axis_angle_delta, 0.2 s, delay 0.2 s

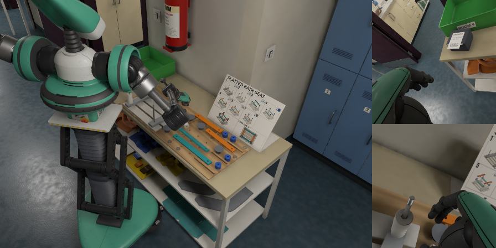R 429 -354 118, 19 12 -97, 68 -74 4, 42, tips 15 18 125, 24 75 126, 7 75 125, -10 41 66, -22 39 59. L 328 378 331, 0 0 -100, -100 -1 0, 96, tips 15 12 123, 21 -106 124, 4 -106 125, -13 -107 122, -28 -104 102. Base. Camera -1022 -634 1220, 75 13 -65, 18 -98 2

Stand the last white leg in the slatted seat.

right position: -4.6 -3.3 -2.8; rotation: 0.54 -0.62 -0.57 17.4; gripper: 4.3; thumb: 0.0 0.0 0.0; ring: 0.0 0.0 0.0; little: 0.0 0.0 -0.1
left position: 0.0 0.0 0.0
base: 0.0 0.0 0.0
